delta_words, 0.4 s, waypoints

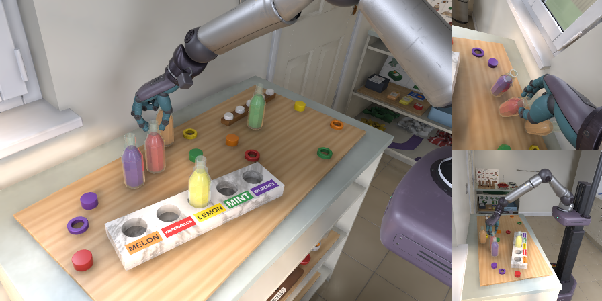R -144 500 749, 0 100 0, -100 0 0, 23, tips 15 28 124, 24 65 125, 6 66 125, -10 40 66, -22 39 60. Base. Camera 1491, 4 60 80, 100 -7 0

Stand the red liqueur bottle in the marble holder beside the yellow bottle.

R right 0 close 18t500505499i500496500m500498500r500500499l500500500 B500500500
